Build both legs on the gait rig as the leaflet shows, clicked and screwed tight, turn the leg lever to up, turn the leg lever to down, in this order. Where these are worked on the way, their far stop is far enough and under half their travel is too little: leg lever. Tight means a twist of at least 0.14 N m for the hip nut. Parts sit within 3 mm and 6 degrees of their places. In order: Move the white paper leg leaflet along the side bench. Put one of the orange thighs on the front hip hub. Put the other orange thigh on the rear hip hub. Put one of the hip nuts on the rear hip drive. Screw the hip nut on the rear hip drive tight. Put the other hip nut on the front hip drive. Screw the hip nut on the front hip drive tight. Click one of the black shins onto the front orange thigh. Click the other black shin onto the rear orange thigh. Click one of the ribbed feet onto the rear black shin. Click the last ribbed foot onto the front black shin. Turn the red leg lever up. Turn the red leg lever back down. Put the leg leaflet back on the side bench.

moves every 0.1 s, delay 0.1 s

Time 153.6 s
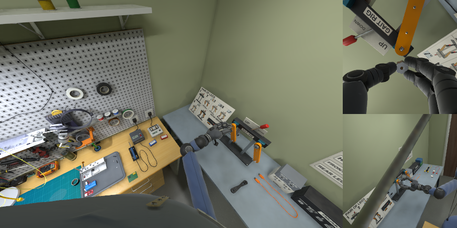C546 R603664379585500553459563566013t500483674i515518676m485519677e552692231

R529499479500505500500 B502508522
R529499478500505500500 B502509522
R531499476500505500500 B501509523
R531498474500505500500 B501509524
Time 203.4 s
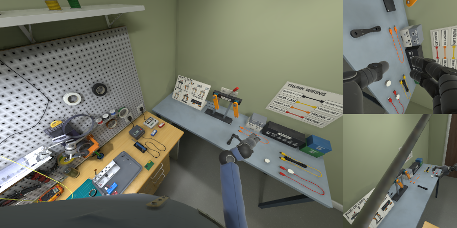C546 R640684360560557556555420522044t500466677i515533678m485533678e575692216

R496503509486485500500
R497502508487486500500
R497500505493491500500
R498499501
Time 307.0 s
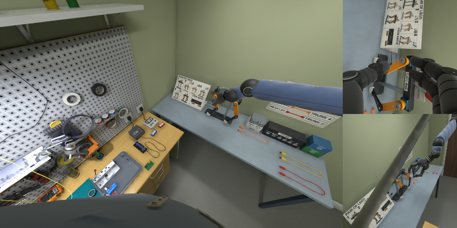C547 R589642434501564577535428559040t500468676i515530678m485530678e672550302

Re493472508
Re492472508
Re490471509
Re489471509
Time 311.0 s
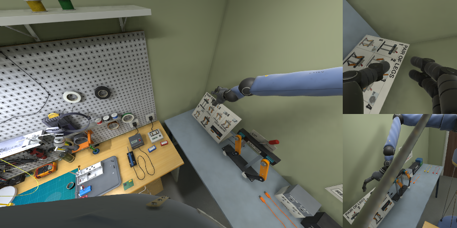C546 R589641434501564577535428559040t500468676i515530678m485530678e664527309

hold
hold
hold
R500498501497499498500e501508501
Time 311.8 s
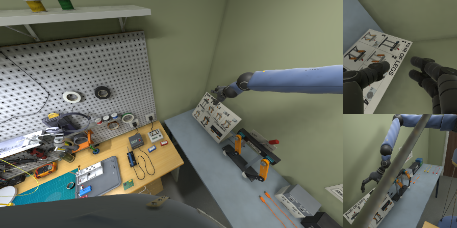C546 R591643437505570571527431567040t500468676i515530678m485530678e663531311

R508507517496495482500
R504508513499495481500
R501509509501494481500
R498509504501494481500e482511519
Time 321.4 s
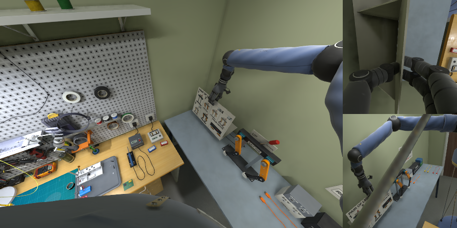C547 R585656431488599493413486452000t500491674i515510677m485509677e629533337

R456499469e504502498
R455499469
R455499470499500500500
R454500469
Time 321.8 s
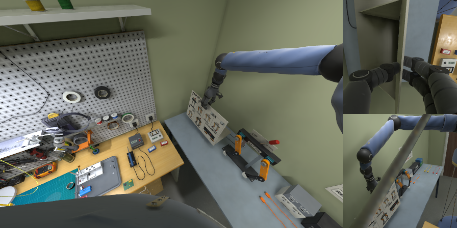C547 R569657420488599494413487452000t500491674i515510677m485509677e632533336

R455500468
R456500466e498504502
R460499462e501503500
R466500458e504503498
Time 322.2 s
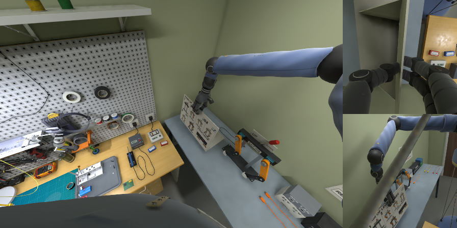C547 R551657406488599493413487452000t500491674i515510677m485509677e631534336

R476501453e511505494
R486500449t500524487i500477489m500477489e516504490
R499500448e525505484
R508501448e529504480
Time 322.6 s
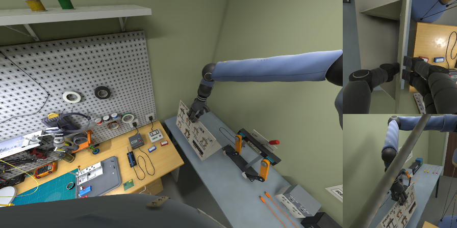C547 R544658383488599494413487452000t500490675i515510677m485509677e639535332

R516500450e533502476
R521500451e533502474
R524500452e535502471
R525501452e534502469
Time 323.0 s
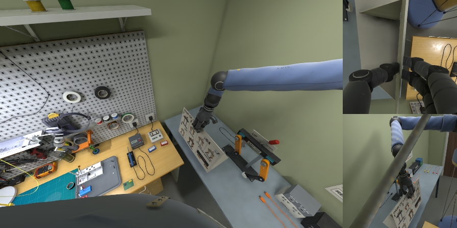C547 R551659366488599494413486452000t500490675i515509677m485509677e648536325

R525501453e533502468
R525501454e532502467
R523502455e531503467
R521505459e526506470
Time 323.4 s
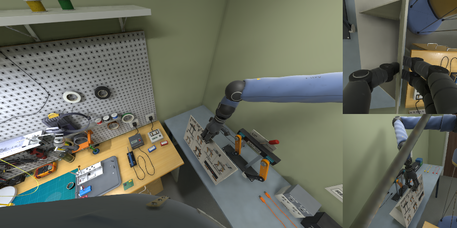C547 R562660347488599494413486452000t500490675i515509677m485509677e662536312

R514510472e519508479
R507516485e508512491
R501517494e503513498
R499513499e502511499
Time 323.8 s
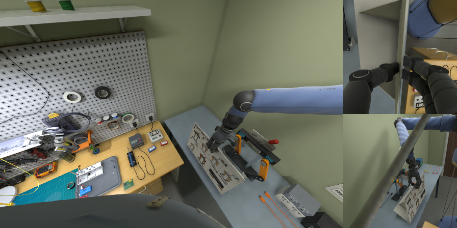C546 R568667337488599493413486452000t500490675i515509677m485509677e669541305

R498510499e502509499
R499508498e501507499
hold
R499500499
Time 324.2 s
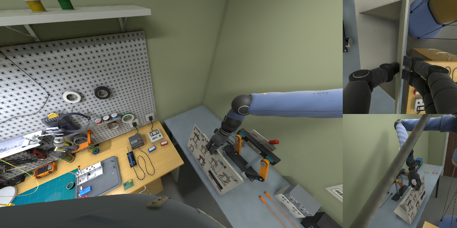C546 R568671336488599493413486452000t500490675i515509677m485509677e669543305

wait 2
Rt500519490i500481490m500481490
R499499500t500514494i500485493m500485493
R502500502t500510496i500489494m500488494
R506501504t500507497i500491495m500490495
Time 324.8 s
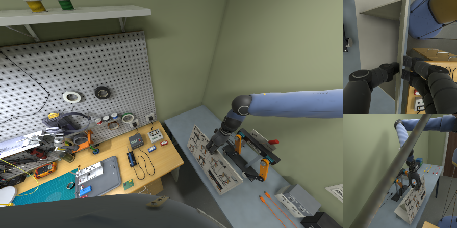C546 R568671336488599493413486452000t500490675i515509677m485509677e669543305

R510502506t500506498i500492496m500491496
R514503507t500505498i500493497m500492496
R517504509t500504499i500494498m500493497
R518506510i500495498m500494498
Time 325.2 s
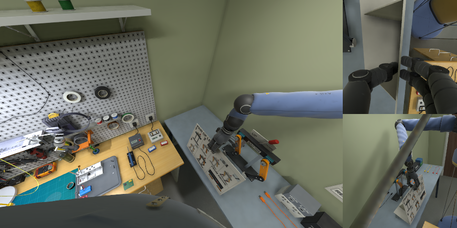C546 R573672339488599493413486452000t500488676i515509677m485509677e671543302

R518507510m500495498
R518508510t500505498i500496498m500496498
R517508509t500505498e507502491
R515508508i500497499
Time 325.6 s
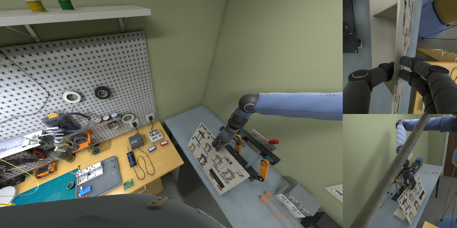C546 R582675344488599493413486452000t500487676i515509677m485508677e675545298

R512507506m500497499
R509505505
R506503503
R503501502i500497499
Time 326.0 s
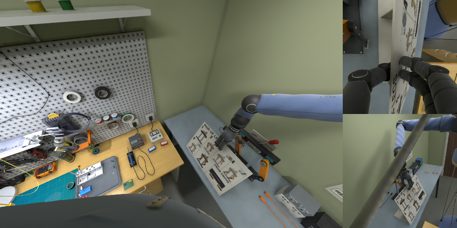C546 R587678347488599492413486452000t500486677i515509677m485509677e676546296

R501500501
hold
hold
hold
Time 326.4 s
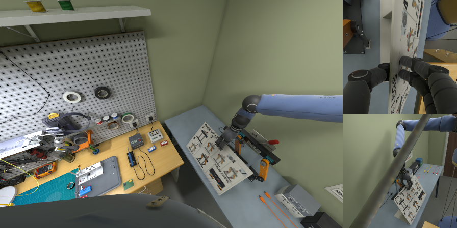C546 R588679347488599493413486452001t500485677i515509677m485509677e676546296

R499499499t500503499i500499500m500498500
Rt500501500i500499500m500499500
Rt500498500i500502500m500502500
Rt500497500i500503500m500503500
Rt500496499i500505500m500505500
Rt500493499i500509500m500509500
Rt500486500i500517501m500517501
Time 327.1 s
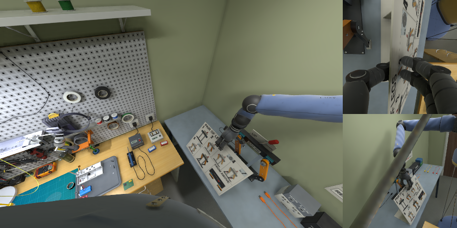C546 R588679347488599493413486452008t500482677i515513677m485512677e676546296

Rt500479500i500523501m500524501
Rt500476500i500527501m500527501
Rm500520500
hold
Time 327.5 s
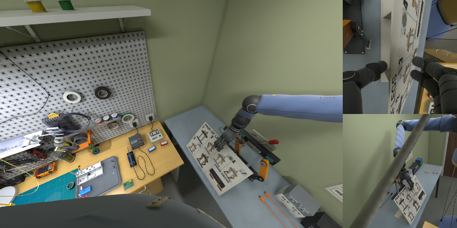C546 R588679347488599493413486452057t500459677i515538678m485538678e676546296

Rm500505500
hold
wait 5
R499496500
R499490500
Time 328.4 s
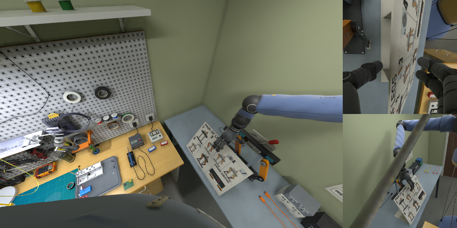C546 R588679347488599493413486452070t500453677i515545678m485545678e676546296

R500481500
R502471501e504484492
R502462501e506476489
R501453501e505473488
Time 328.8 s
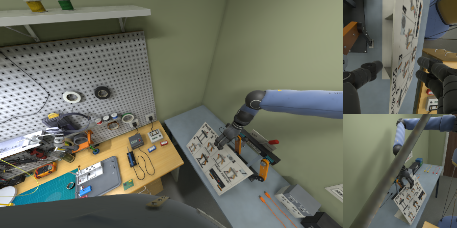C546 R589670348488599493413486452070t500453677i515545678m485545678e677542294

R497449499e504473489
R493448496e500473492
R490448495e500472492
R488449494e499472492
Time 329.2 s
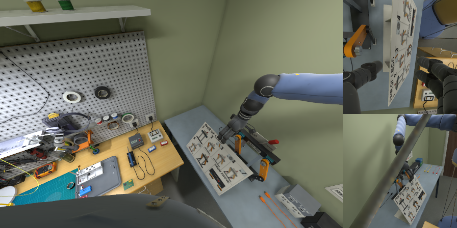C546 R587646347488599494413486452070t500453677i515545678m485545678e678527289

R491460495e500479493
R495479497e501492496
R498495499e502499498
hold
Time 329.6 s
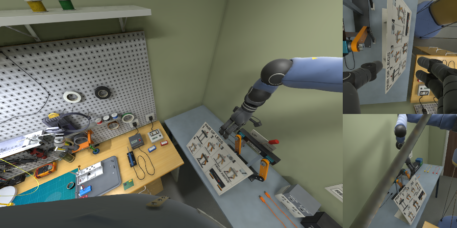C546 R586636346488599493413486452070t500453677i515545678m485545678e678521288

hold
hold
hold
R498498499
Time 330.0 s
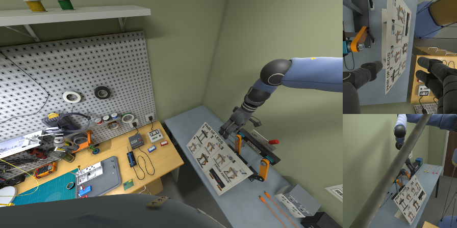C546 R586637346488599493413486452070t500453677i515545678m485545678e677521288

hold
hold
hold
hold
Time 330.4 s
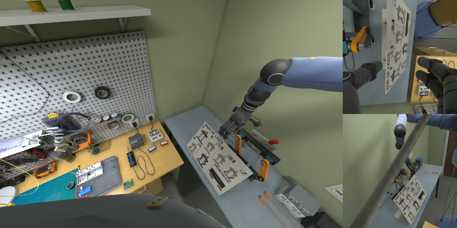C546 R586636346488599493413486452070t500453677i515545678m485545678e677521288

hold
hold
hold
hold
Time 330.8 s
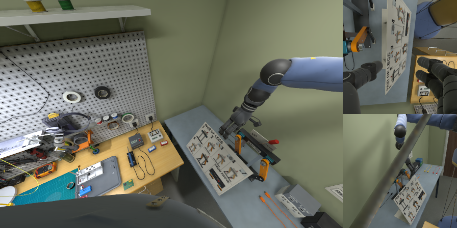C546 R586636346488599493413486452070t500453677i515545678m485545678e677521288

done
